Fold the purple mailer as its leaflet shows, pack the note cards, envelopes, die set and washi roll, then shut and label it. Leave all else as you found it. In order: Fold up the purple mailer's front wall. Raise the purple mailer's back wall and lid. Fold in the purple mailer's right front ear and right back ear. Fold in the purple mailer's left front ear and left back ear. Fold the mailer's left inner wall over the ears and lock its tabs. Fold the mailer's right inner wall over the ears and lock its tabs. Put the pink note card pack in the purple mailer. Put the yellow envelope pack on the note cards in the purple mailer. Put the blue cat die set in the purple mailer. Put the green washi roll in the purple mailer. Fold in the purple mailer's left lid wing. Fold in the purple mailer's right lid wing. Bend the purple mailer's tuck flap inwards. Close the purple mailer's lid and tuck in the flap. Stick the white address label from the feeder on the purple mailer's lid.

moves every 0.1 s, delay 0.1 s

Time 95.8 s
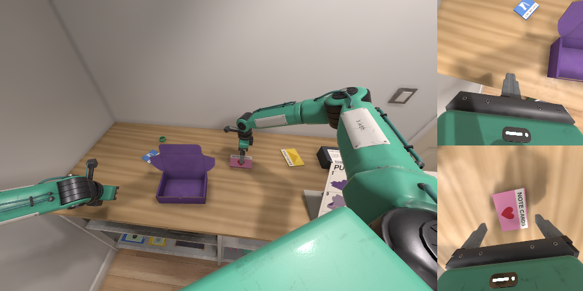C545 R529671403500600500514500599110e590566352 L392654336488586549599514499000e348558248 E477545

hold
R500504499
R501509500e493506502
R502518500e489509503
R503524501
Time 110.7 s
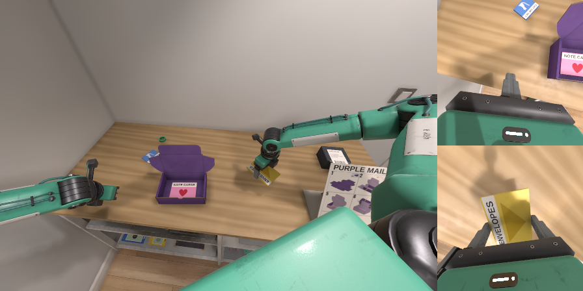C545 R542662366504600508571492570090e620561335 L392654336488587549599514499000e348558248 E477545

R444499478501485499500e457501532
R444499478502485499500e453500531
R443498479502484499500e450502529
R444499481501485499500e449504526
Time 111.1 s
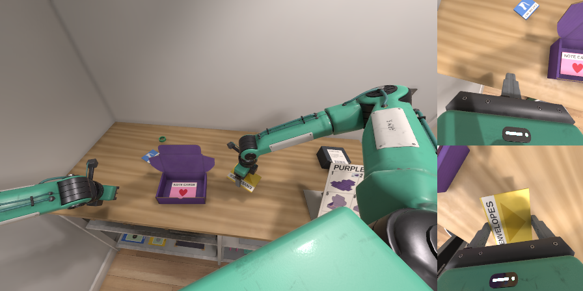C545 R522662358504599511556489582090e601562347 L392654336488587549599514499000e348558248 E477545

R444500483501485499500e446505523
R444501487501485499500e444505520
R443502490502485500500e441503517
R443504494502485499500
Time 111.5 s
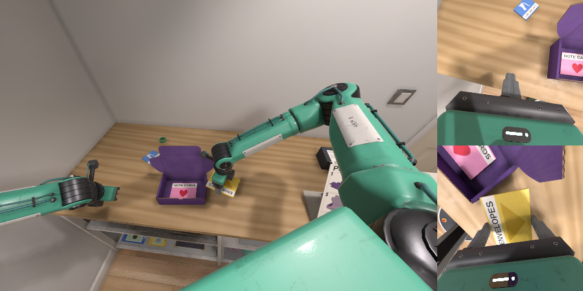C545 R495663352502599514533486593090e577563356 L392654336488587549599514499000e348557248 E477545

R443502498502485499500
R443503502501485499500
R443505506501485500500
R444506509501486500500e446508498
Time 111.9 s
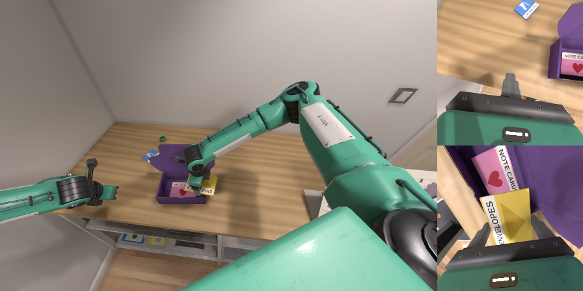C545 R474664353502599516514484598090e554566358 L392653336489586549599514499000e348557248 E477545

R447508510501487500500
R462516508499490500500
R480526504497495500500
R494531503495498501500
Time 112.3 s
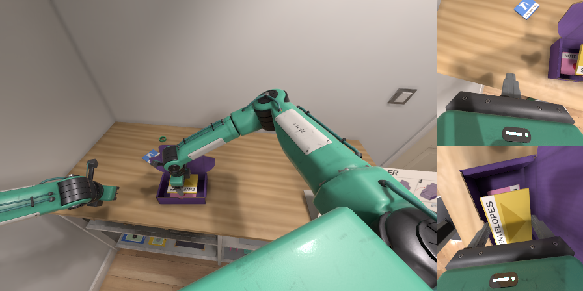C545 R457672356500599514500486599090e539573356 L393654336489587549599513499000e349558248 E477545

R500530502494499501500
R503524501494500500500e496519496
R502517499495500500500e495512497
R501511499497500500500e497510497
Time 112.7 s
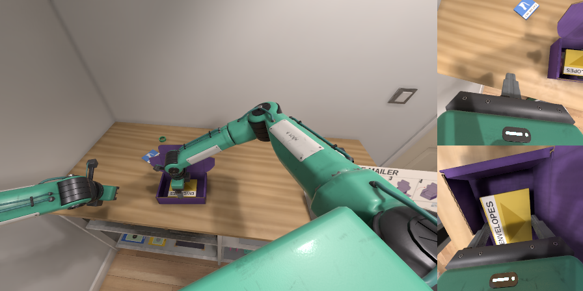C545 R456683357500600505500495600090e536580354 L392654336489587549599514499000e348558248 E477545

R501506499498500500510e498507498
R501502499499500500508e499505498
Re499502499
hold
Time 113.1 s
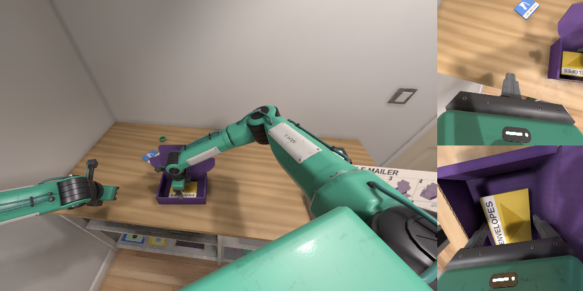C545 R456685357500600503500497600098e536583354 L392654336489586549599513499000e348558248 E477545

hold
hold
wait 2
R503499500
hold
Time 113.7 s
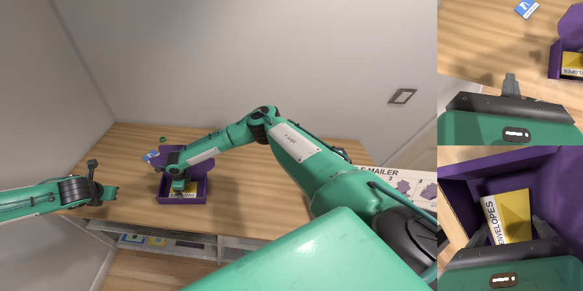C545 R456685357500600503500497600098e537582354 L392654336489586549599513499000e349558248 E477545

R503499500
hold
hold
hold
R501496499501500500500 L501492499
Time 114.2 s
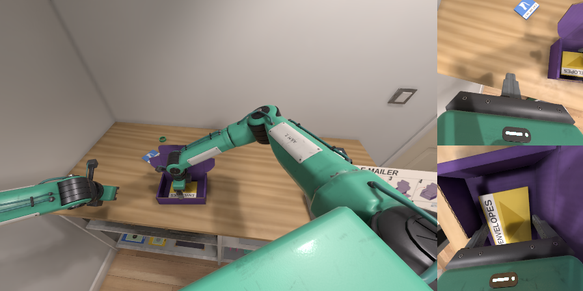C545 R457685357500600503500497600098e537582354 L392654336489586549599513499000e348558248 E477545

R501491499503500501500 L501482499
R501483499505500501500 L501468499
R501475498506500500500 L501458499
R501465496508500500500 L502453499e499474491
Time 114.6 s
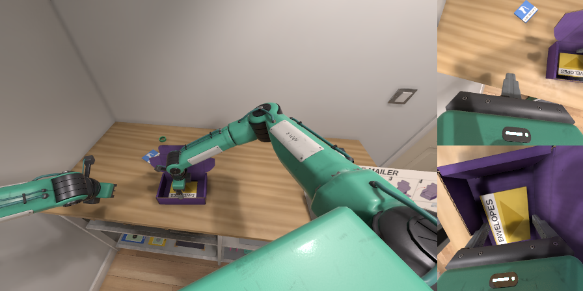C545 R456680357499600508499492600098e538578355 L392645336489586549599513499000e347552244 E477545

R502458493508500500500 L501454499e501475493
R505455486506500500500 L501464500e502481496
R508455480504500500500e505470503 L501476500
R511455475e507469503 L502488500
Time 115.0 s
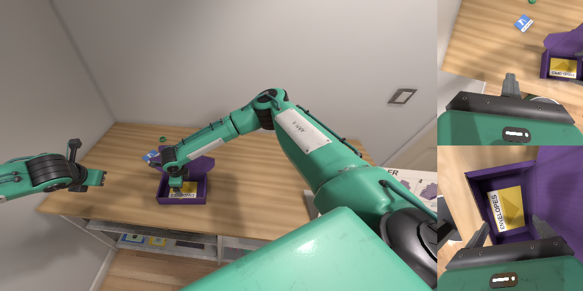C545 R458663353499598518500482598098e540565357 L392629336489587549599513499000e347543241 E477545

R512455473
R512458472
R511462474
R509473481 L501499499
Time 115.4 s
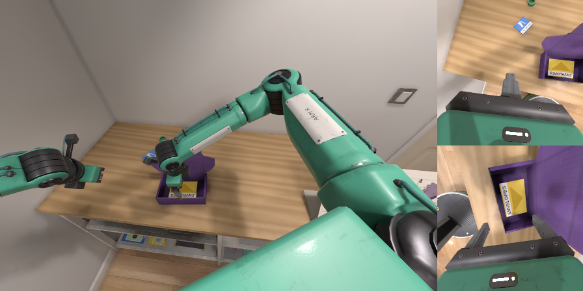C545 R462645342499598520500480598098e545554357 L392626336489587549599513499000e347543241 E477545

R506483488
R503492494
hold
R502499499
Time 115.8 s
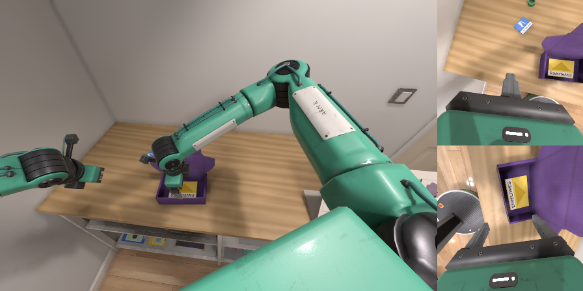C545 R464639338499598519499481598098e546551357 L392627336489587549599513499000e347543241 E477545

hold
hold
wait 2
L502498500
hold
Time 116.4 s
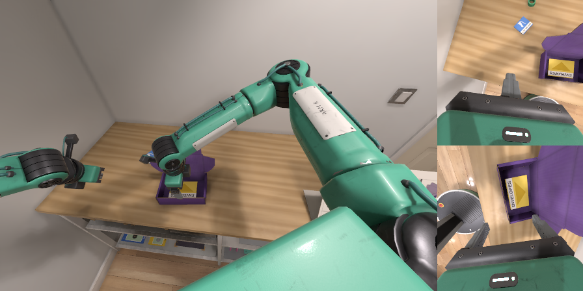C545 R464639337500598519499481598098e546551357 L392626336489587549599513499000e347543241 E477545

hold
hold
B501501497
B504505488
B508510475
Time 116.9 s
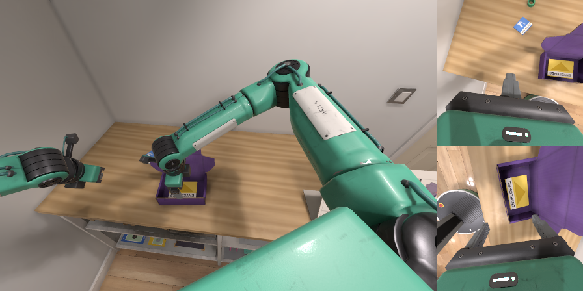C545 R464639338500598519499481598098e545551358 L392626337489586549599513499000e347543241 E477545

B513515461
B517520449
B520524440
B523526432
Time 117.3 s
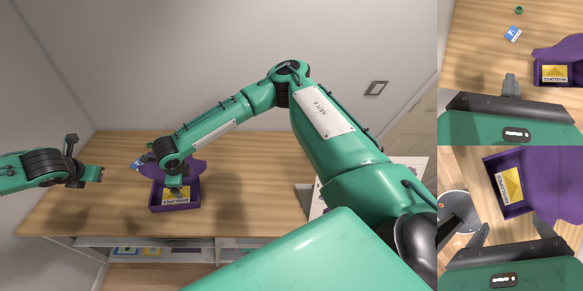C545 R464639338500598519500481598098e546551357 L392626337489587549599513499000e347543241 E477545

B525527426
B526529422
B526529422
L502499499 B526528424
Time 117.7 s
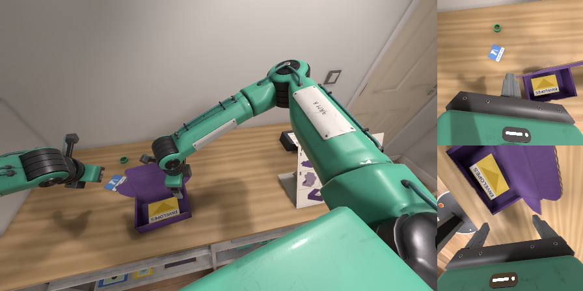C545 R464639338500598519499481598098e546551357 L393626337489587549599513499000e347543241 E477545

R501499499 B524526430
B522524436
B518521445
B514517456
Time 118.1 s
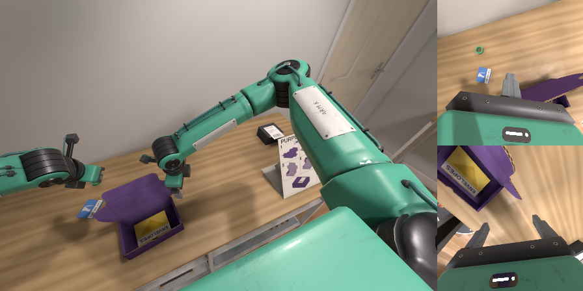C545 R464639337500598519499481598098e546551357 L393627336489587549599513499000e348543241 E477545

B510512469
B506507482
hold
hold
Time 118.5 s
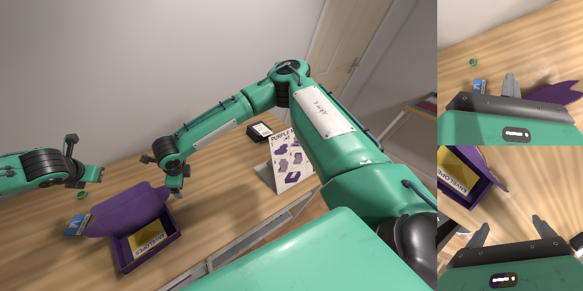C545 R464639337500598519499481598098e546551357 L393626336489587549599513499000e348543240 E477545

hold
hold
hold
L497504498499504501540
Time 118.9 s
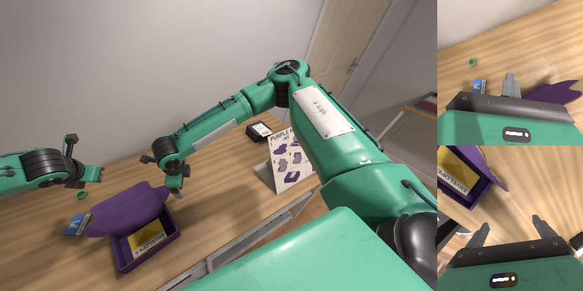C545 R464639338500598519500481598098e546551357 L392626337489586549599513499000e347543241 E477545

L492509495497509502540
L484517491494517503540e495509489
L477525488492524505540e493516486
L472531486490528506540e492521484
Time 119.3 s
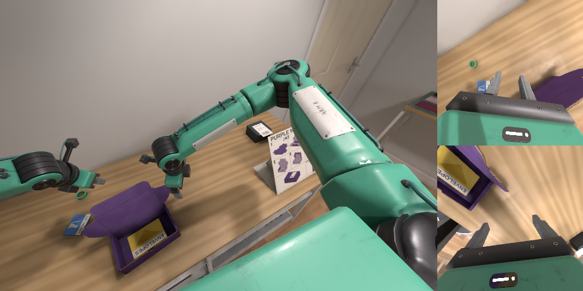C545 R464639337500598519499481598098e545551357 L386634333495590544596517476058e345546236 E477545

L470532485490530506540e495519489
L469532485490531506531e497515494
L470531485490531506500
L470532484489531507500e500515504
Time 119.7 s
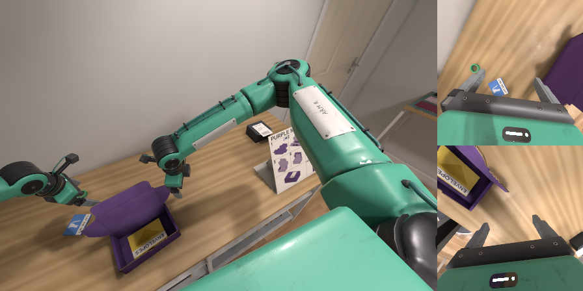C545 R464639338500598519499481598098e546551357 L373648327504595530574517435110e344553232 E477545

L469532484490531507500e500522505
L468532484490531507500
L467532484490531507500
L469531485490530506500
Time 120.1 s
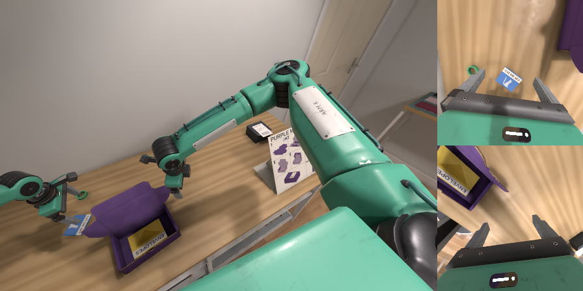C545 R464639337500598519499481598098e546551357 L357664320504599510531508405110e344561234 E477545

L472527487491527506500
L479520490493521505500
L487512493496514503500
L494505496498507502500
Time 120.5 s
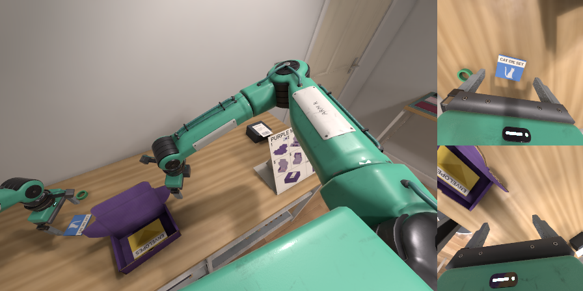C545 R464639337500598519499481598098e546551357 L349672316501600500506500400110e345565237 E477545

hold
hold
hold
hold
hold
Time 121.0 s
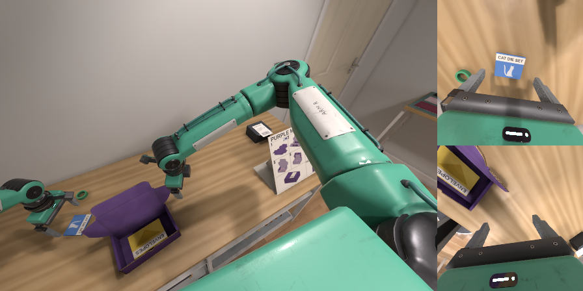C545 R464639337500598519499481598098e546551357 L348672316500600500504500400110e345565238 E477545

hold
L502498500
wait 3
L501503500e502502506
L501509500e503504509
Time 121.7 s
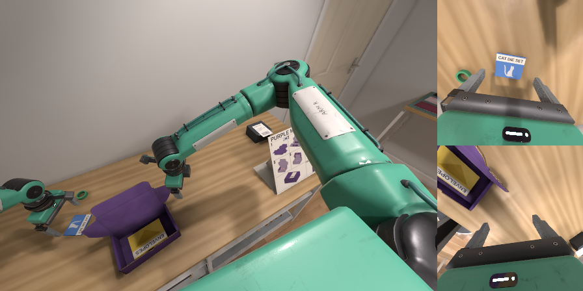C545 R464639337500598519499481598098e546551357 L348673316500600500504500400110e345565239 E477545

L501517500e504509510
L501524500500499500500e505515512
L501525501e506516513
L501522501
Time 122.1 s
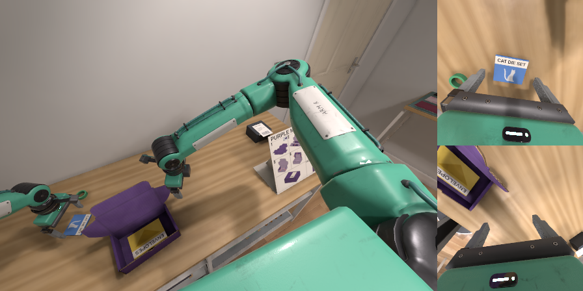C545 R464638337500598519499481598098e546551357 L348682316500600500505500400110e347569242 E477545

L501517500
L501514499
L501509499
L501505499
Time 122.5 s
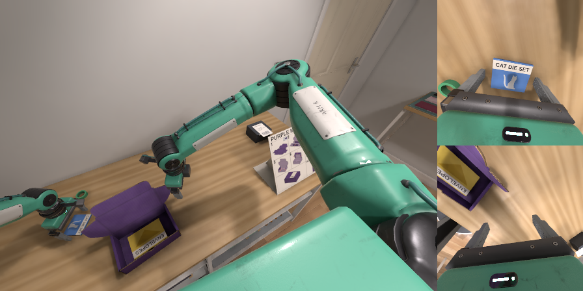C545 R464639337500598519499481598098e546551357 L348688317500600500505500400110e348574244 E477545

hold
hold
hold
L501499499500500500470
hold
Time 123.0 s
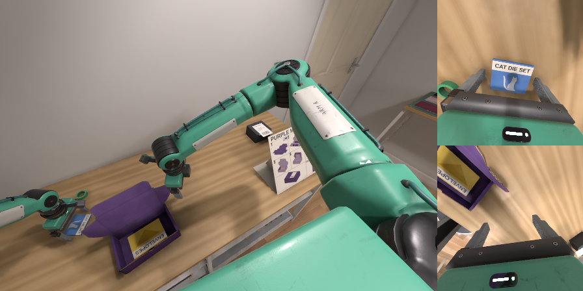C545 R464639337500598519499481598098e546551357 L348689317500600500505500400106e348574245 E477545

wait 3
L502499500500500500495
hold
hold
L501497499
L501492499
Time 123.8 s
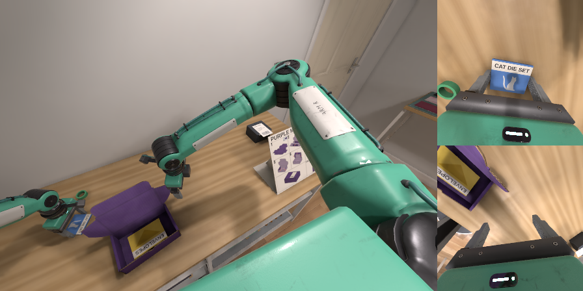C545 R464639337500598519499481598098e546551357 L348689317500600500505500400083e348574245 E477545

L501482499
L503474497e496486494
L508470488e493482486
L514471476e490487473
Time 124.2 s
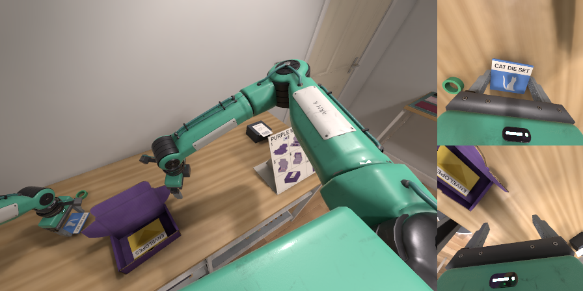C545 R464638337500598519499481598098e546551357 L349681316500600500505500400083e346568240 E477545

L521475463e489492462
L525479454500499500500
L528482451
L530483453500499500500
